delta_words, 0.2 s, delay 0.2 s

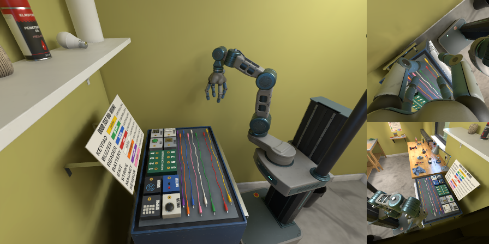R 202 461 992, 0 100 0, 23 0 -97, 49, tips 0 -21 158, 48 0 164, 0 48 164, -48 0 164. Base. Camera 1676, -1 55 83, 100 1 0

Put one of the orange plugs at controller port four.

R left 3 down 3 near 1 cw 1 close 27t500501500i472500493m500472493r528500493 B500500500
